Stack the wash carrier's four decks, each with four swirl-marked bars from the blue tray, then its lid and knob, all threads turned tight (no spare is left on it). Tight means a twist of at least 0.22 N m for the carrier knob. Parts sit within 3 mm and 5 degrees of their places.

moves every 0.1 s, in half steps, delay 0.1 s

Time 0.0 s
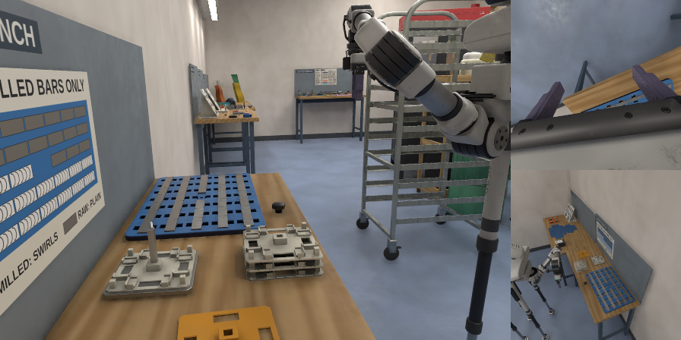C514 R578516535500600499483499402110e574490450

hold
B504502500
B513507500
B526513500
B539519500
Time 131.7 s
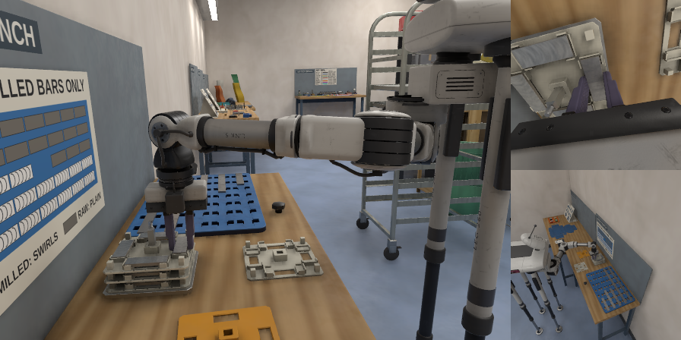C514 R463579416501600499600499508024e549523391

hold
hold
hold
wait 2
R500484500500500500510
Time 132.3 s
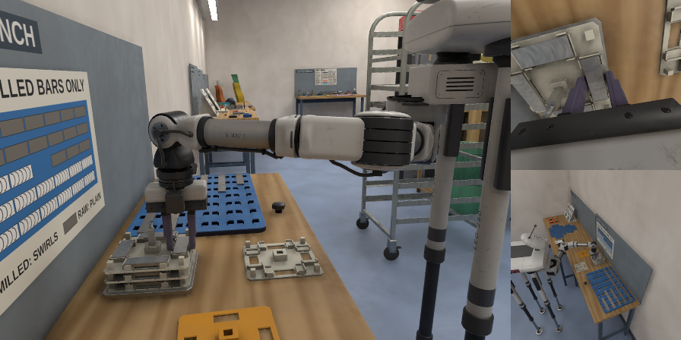C514 R463579416501600499600499508032e549523391

R504470501
R524464504
R547470509
R574482516
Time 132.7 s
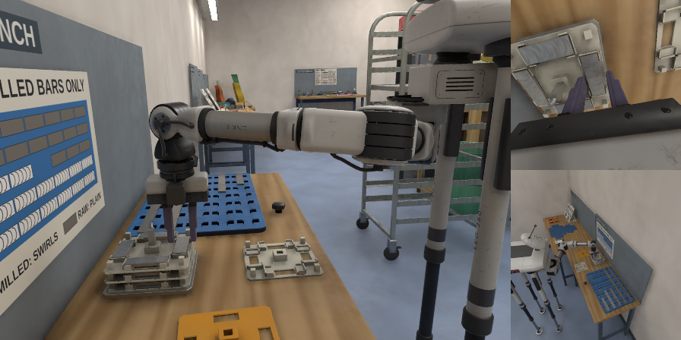C514 R465574417501600499600499508036e551520391

R594496521
R602506523
R604512521
R604518521
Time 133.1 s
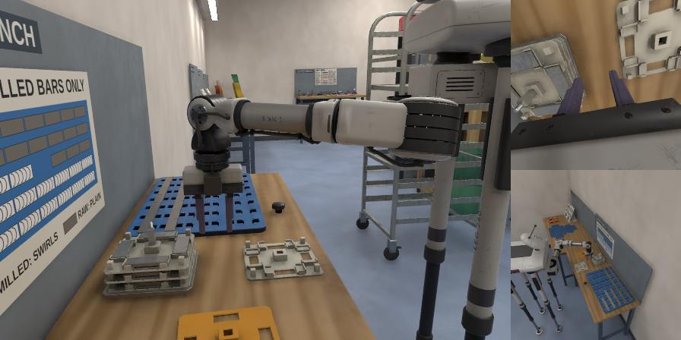C514 R482573420500600499600500508042e565518385

R602522521
R592528521
R580530517
R559532513
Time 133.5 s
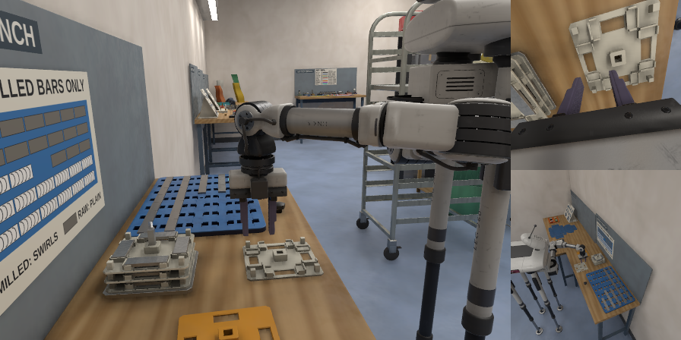C514 R503577425500600499600500508042e582519380

R537528509
R517518505
hold
hold
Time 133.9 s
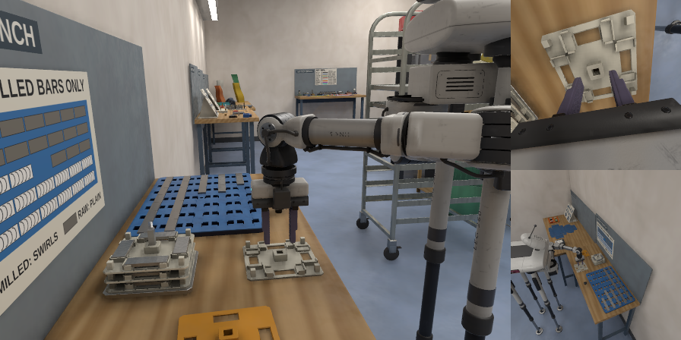C514 R512582427501600500600499508042e589521379

hold
R500520500500498500500
R500540502500496500500
R500544502
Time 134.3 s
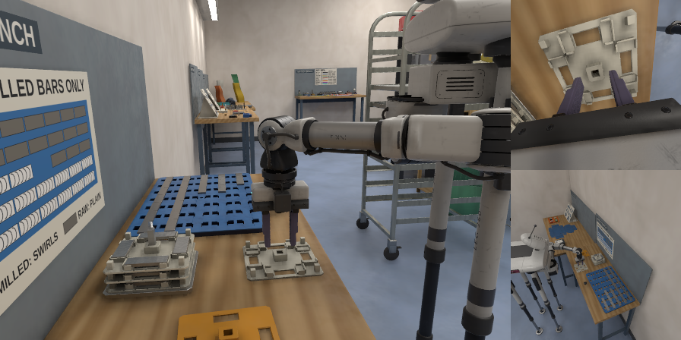C514 R512585427501600500600499509042e589522379

R498536502
R500520500
R500508500
hold
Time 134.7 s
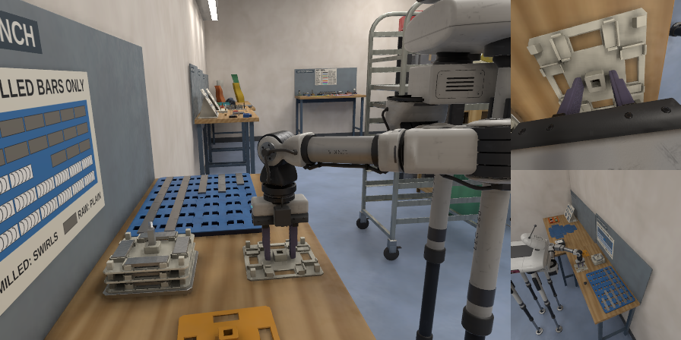C514 R512591427501600500600499510042e588525378

hold
R500500500500500500476
hold
hold
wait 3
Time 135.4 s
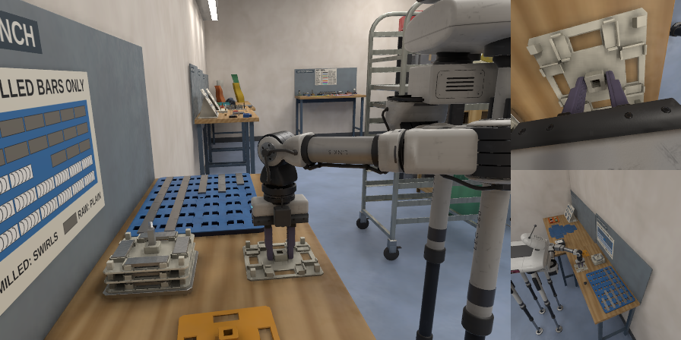C514 R512592427501600500600499510027e588525378

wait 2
R500486500
R498470500
R486454497
R469446492
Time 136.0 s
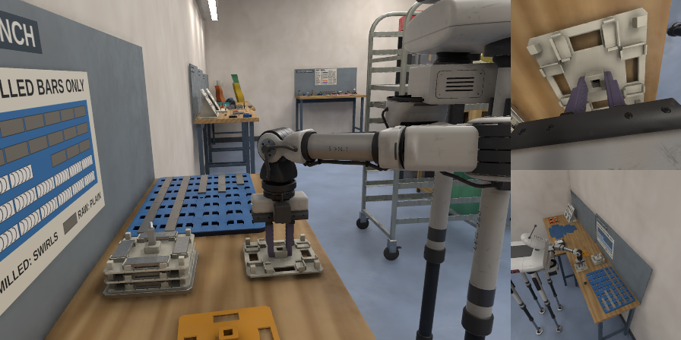C514 R512589427501600500600499510027e588524379

R445438490
R427434487
R415436485500502500500
R412440482
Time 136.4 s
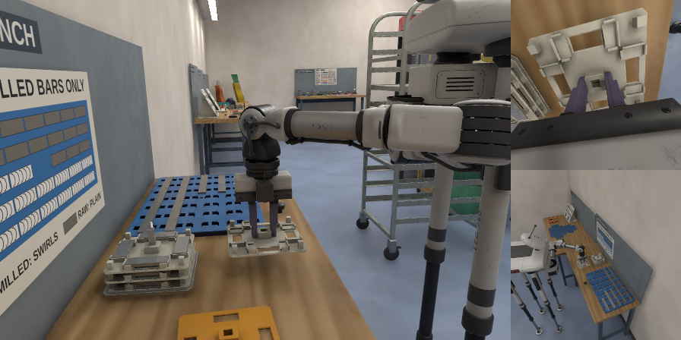C514 R502576425501600500600499510027e580518381

R409446483
R409448483
R406452483
R404454480500502502500
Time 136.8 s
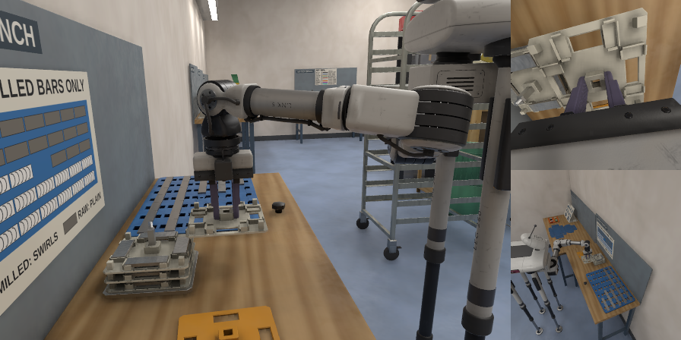C514 R483565421502600500600498509027e565514386

R402460480
R402468480
R406484481
R416498483
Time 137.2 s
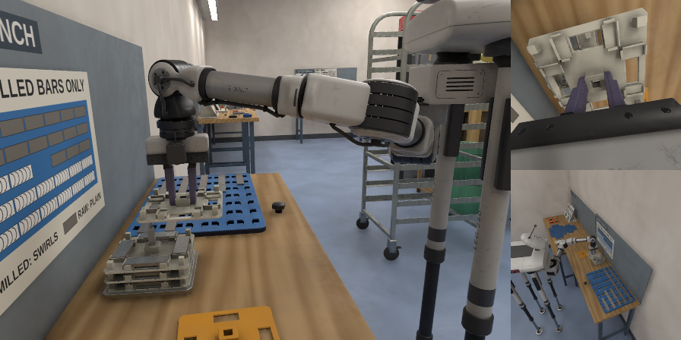C514 R462556417501600500600499508027e548511395

R441516489
R467528494
R487522496
hold
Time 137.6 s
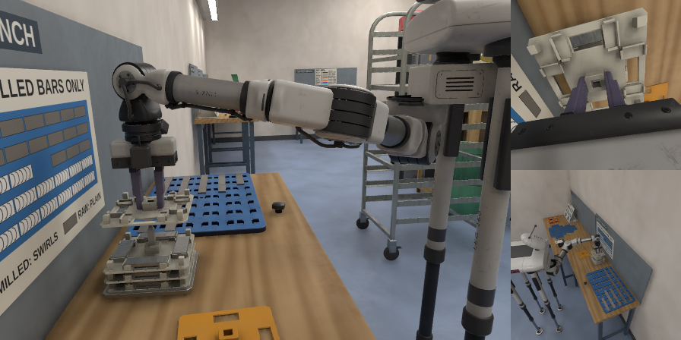C514 R449558415501600499600499508027e537514403

hold
hold
R500510500500502500500
R500516500
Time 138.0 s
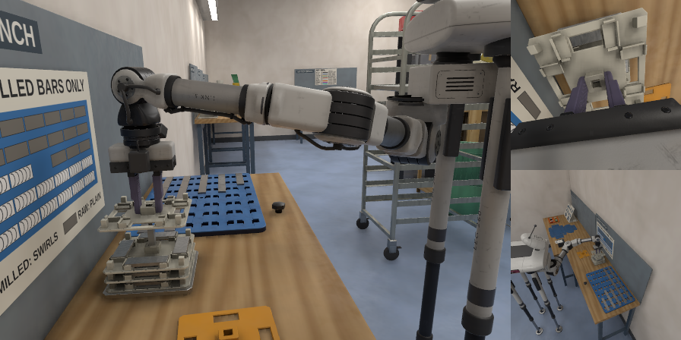C514 R449559415500600499600500508027e537514403

R500518500
R500512500
R500512500
R500512498
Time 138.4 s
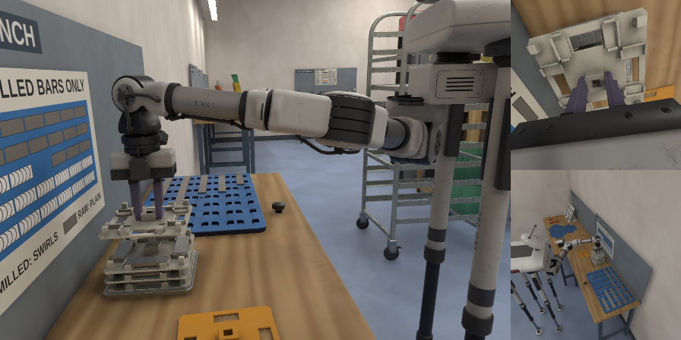C514 R449563415500600499600500507027e537516402

R502514498
R502514500
R500516500
R500520500
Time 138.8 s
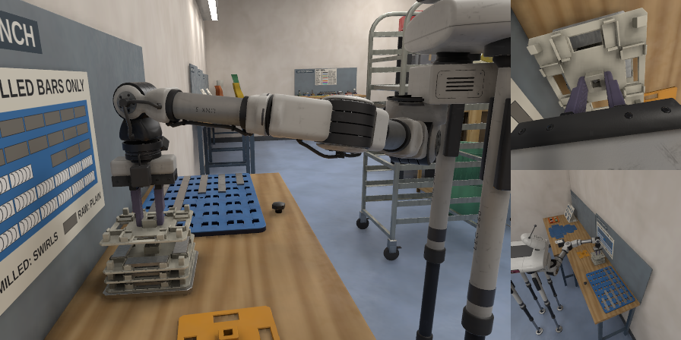C514 R449566415500600499600500507027e538517401

R500530500
R500538498
R500532498
R500520498
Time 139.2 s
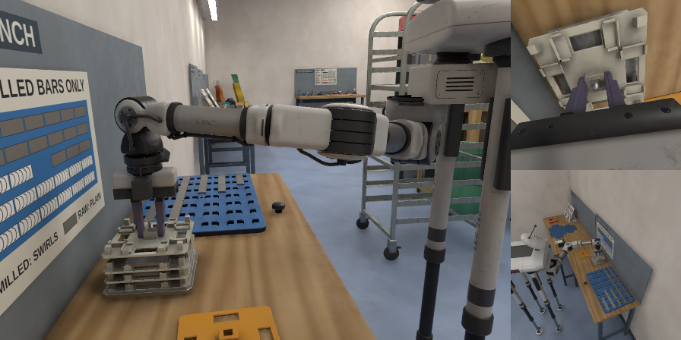C514 R449573415501600499600500507027e538520400

R500510498
hold
R500500498
hold
R500500498500500500510
R500500498500500500507
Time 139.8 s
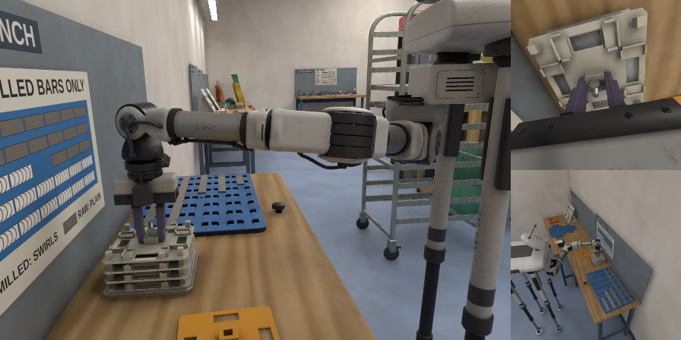C514 R449575415501600499600500507027e538521400

hold
hold
hold
hold
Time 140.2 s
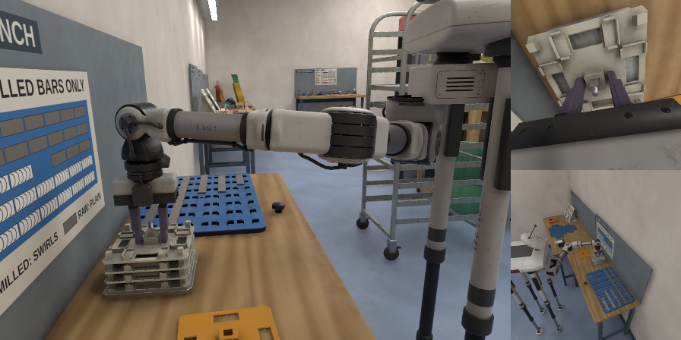C514 R449575414501600499600500507034e538521400

hold
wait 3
R500486500500500500497
R500468500
R500444500
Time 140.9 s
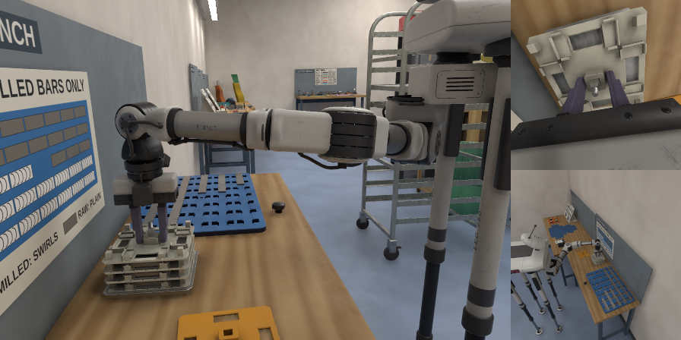C514 R449574415501600499600500507034e538521400

R501432504
R505444527
R508470554
R511490583
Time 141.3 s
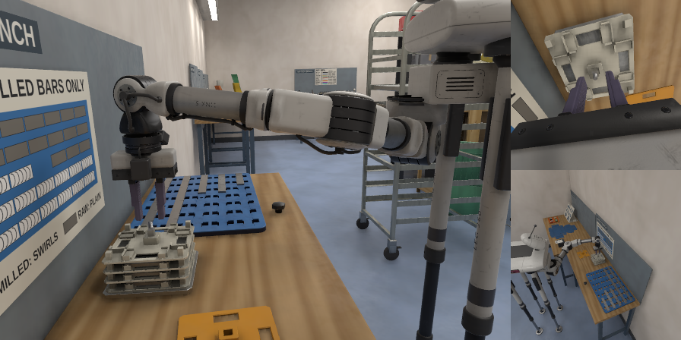C514 R449562417500600499600500507031e538515402

R516502601
R519508609500498500500
R517510609
R517512609
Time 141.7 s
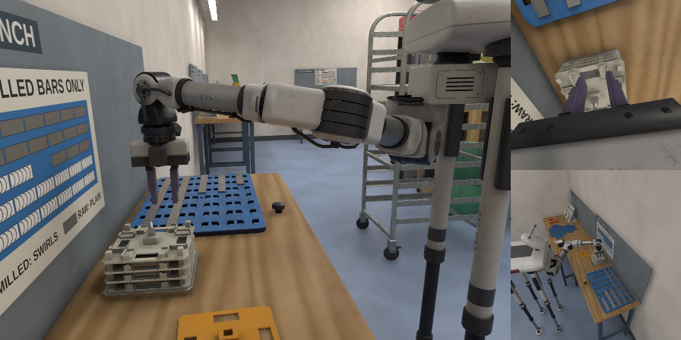C514 R453561436500600499600500508031e536513404

R516514611
R517514609
R517514609
R517516609
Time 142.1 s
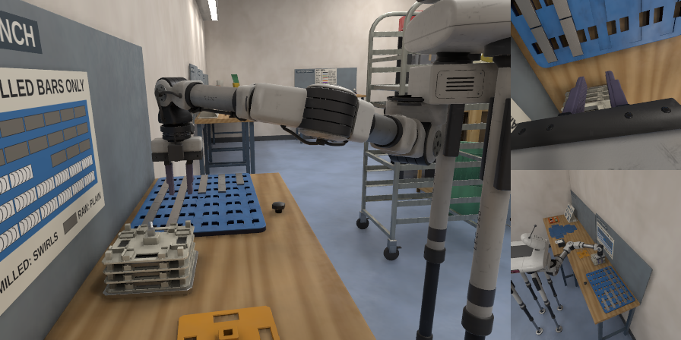C514 R456564459500600499600500508031e531513409

R517518609
R517520609
R517518609
R517518609
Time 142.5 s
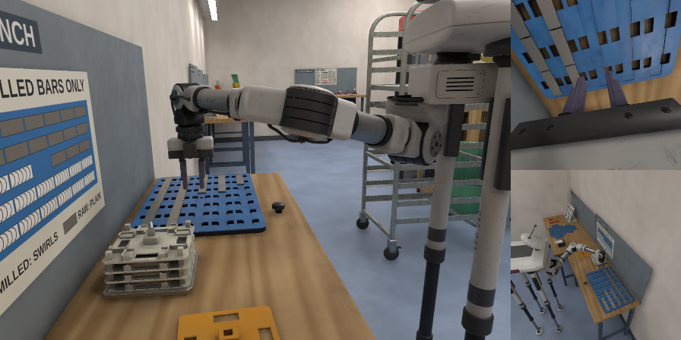C514 R460568482500600499600500508031e523513419

R517520609
R517522609500498500500
R517522609
R517522607
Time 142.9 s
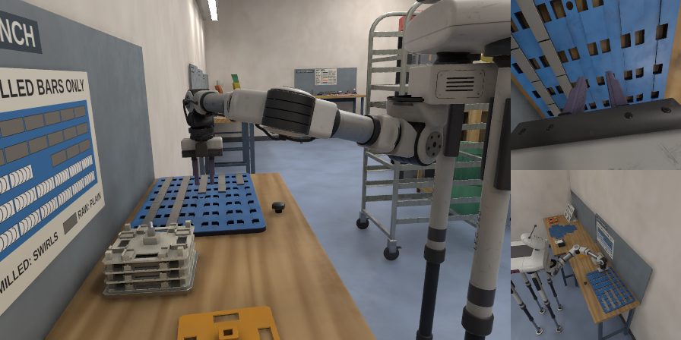C514 R464572505500600498600500509031e516514432

R517524607
R517526607
R517526607
R515528598
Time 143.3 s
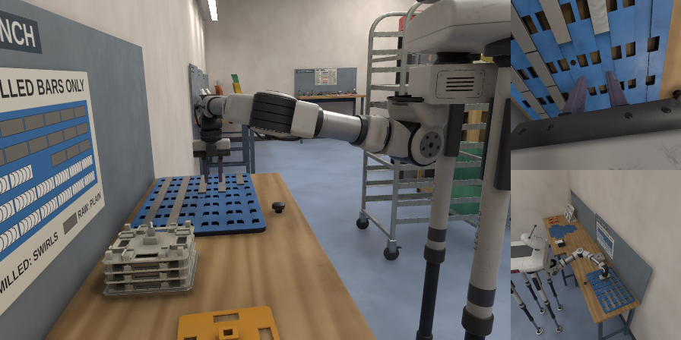C514 R467577527500600498600500509031e510517448

R513528586502500500500
R511526565
R506522544
R502514523
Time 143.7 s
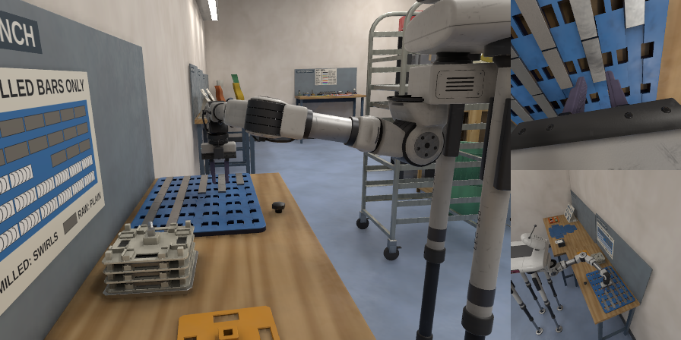C514 R470583545500600499600500509031e507520463

hold
hold
hold
R500512500
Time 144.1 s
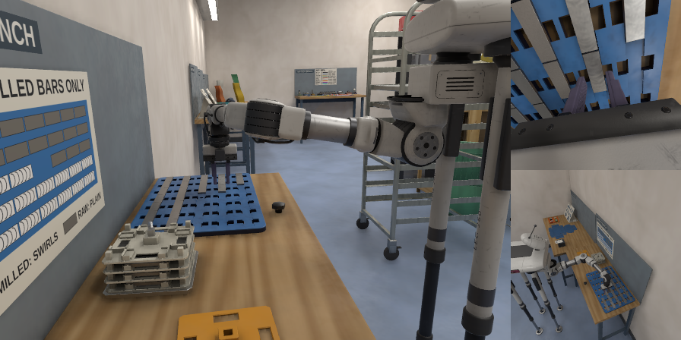C514 R470585548500600499600501509031e507521466

R500524500
R500530500
R500526500
R500514500
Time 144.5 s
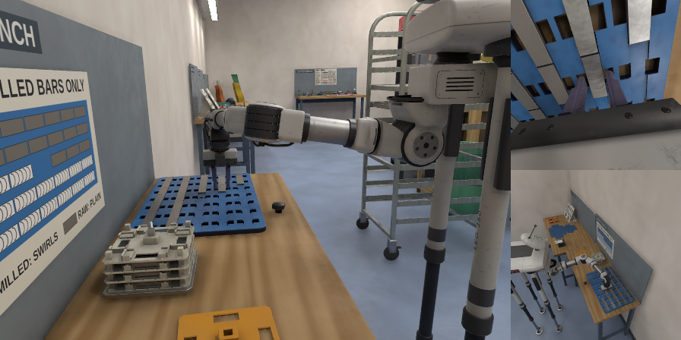C514 R470589548500600499600500509031e506523466

hold
R500500500
hold
R500500500500500500485
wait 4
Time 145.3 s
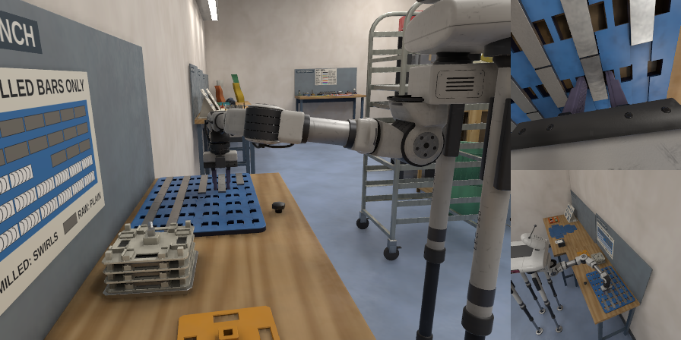C514 R470590548500600499600501509027e506524466

hold
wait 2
R500486500500500500490
R501472496500498500500
R496462477500490500500
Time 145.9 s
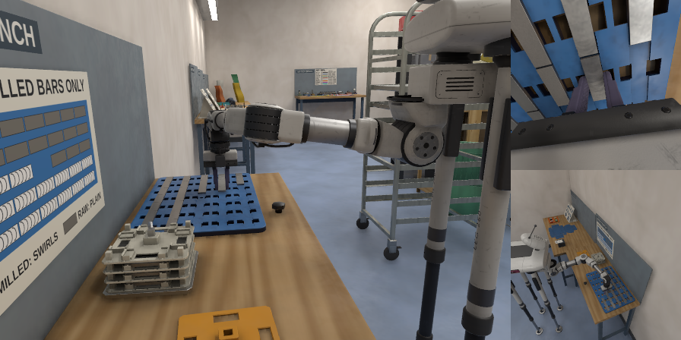C514 R470589548500600499600501509024e506524466

R491462452500478500500
R485464424500468500500
R484466408500464500500
R482470397498462500500
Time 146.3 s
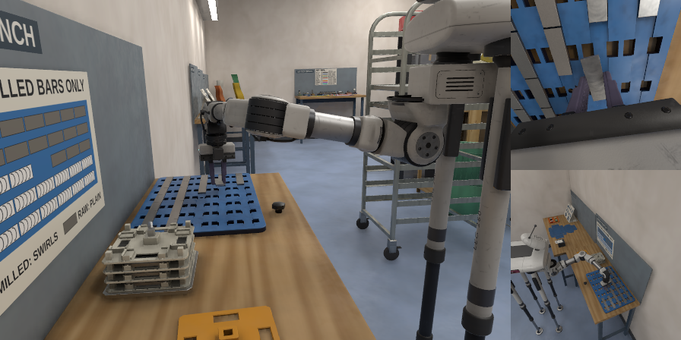C514 R468581537499600499597501526024e508519458

R481474395498462498500e523488421
R481476395500462498500
R481478395500462500500
R481480393498462500500
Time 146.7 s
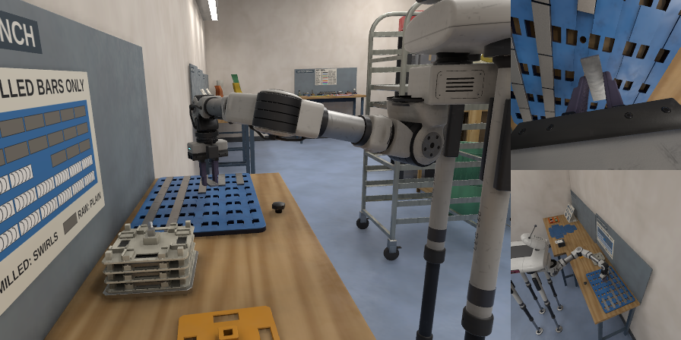C514 R464576515500600499586500552024e512515441

R481482395498460500500
R481484395500460500500
R481484395500462500500
R481484393500462500500
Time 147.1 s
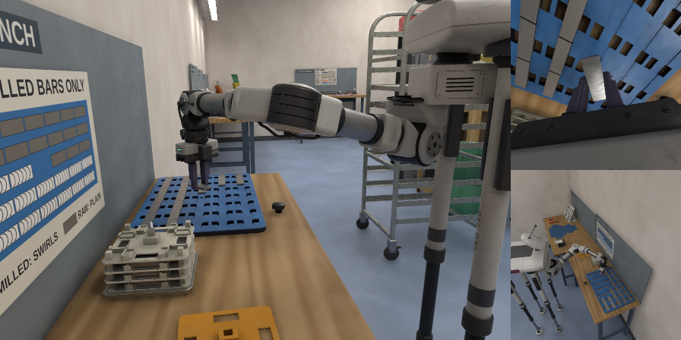C514 R460572492500600499568501574024e519512427

R481484395500462500500
R481486395500462500500
R481488393498462500500
R481490393498460500500
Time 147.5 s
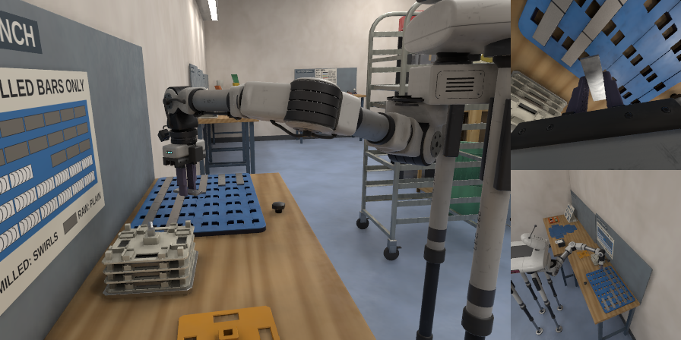C514 R456569470500600499545501589024e526510416

R481490393500460500500
R481492393500462500500
R481494395500462500500
R481498401500464500500
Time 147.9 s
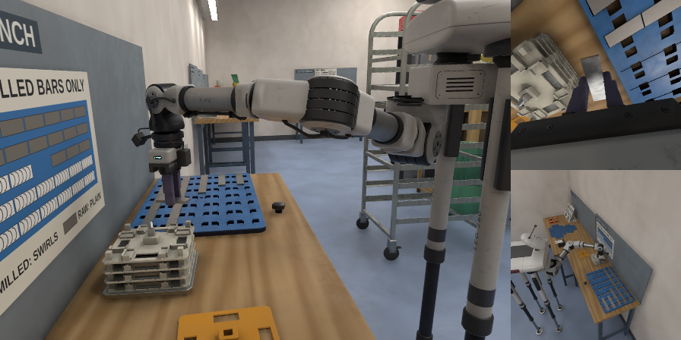C514 R452567448501600499518501598024e532510409

R484500410500468500500
R486506430498474500500
R491512452498480500500
R494510477
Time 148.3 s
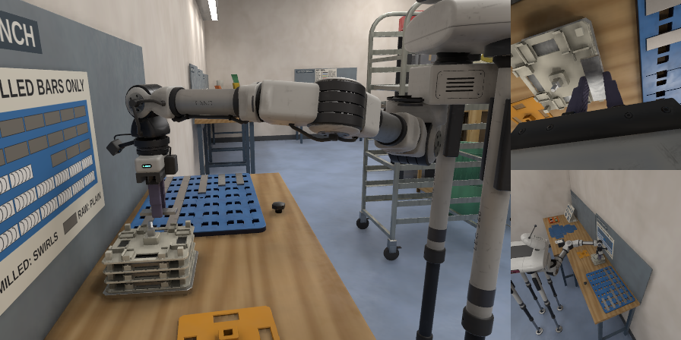C514 R449567431501600499496501600024e535511406

hold
R500498500
hold
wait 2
R500512500
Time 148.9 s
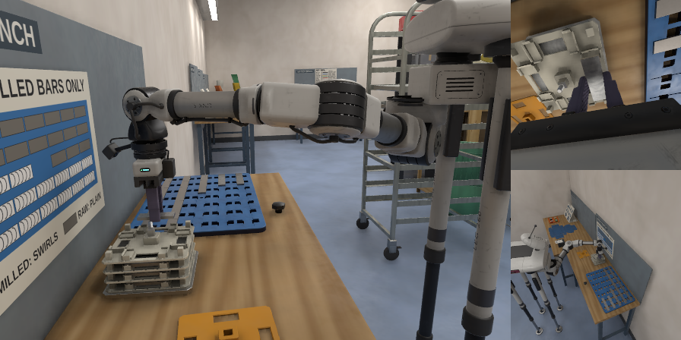C514 R448568429501600499493501600024e535511406

R500524498
R500528498
R500522500500498502500
R500516502
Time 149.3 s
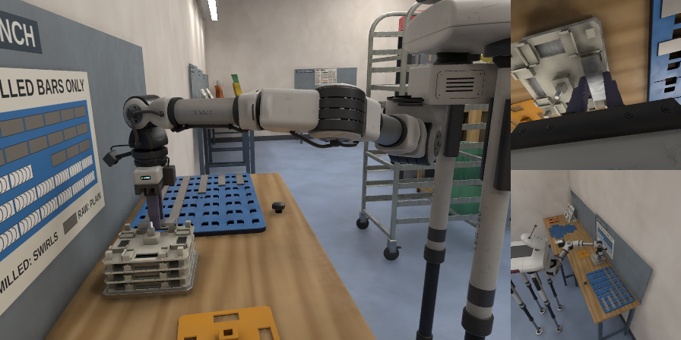C514 R448572428501600499493501600024e535513405

R500512500500500500500
hold
hold
hold
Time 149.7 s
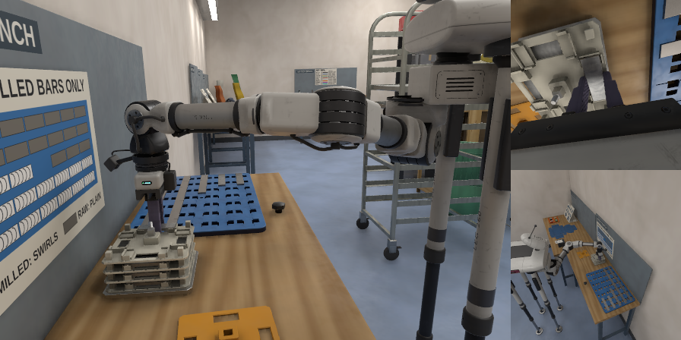C514 R448574429500600499493501600024e535514405

R500500500500500500510
R500500500500500500508
hold
hold
hold
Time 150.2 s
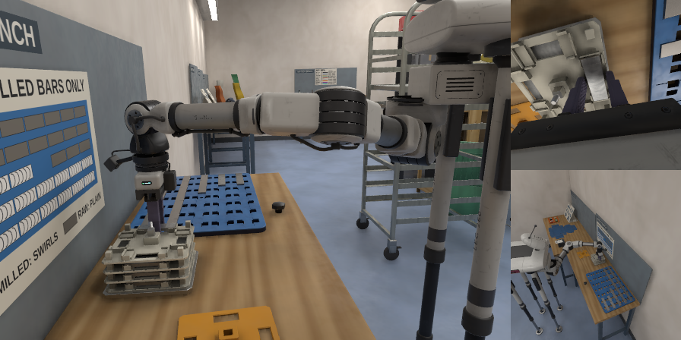C514 R448574429500600499493501600032e535514405

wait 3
R500484500
R501472504500502500500
R507472526500508500500
R515482553500518500500
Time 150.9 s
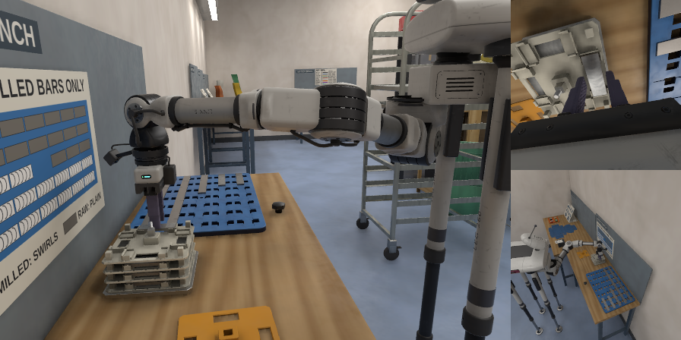C514 R448571429500600499494501600032e535513405

R520490581500526500500
R525496598500530500500
R528502605500532500500
R528504605500532500500
